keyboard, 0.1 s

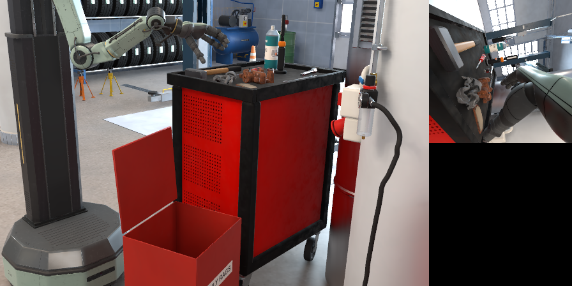R -3 238 1928, 69 69 -22, 56 -31 76, 115, tips 19 -13 148, 27 125 149, 5 126 150, -16 126 145. Camera 1322, 1 31 95, 100 -2 0

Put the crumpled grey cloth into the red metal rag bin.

> d5 f8 w13 k3 q4 j1
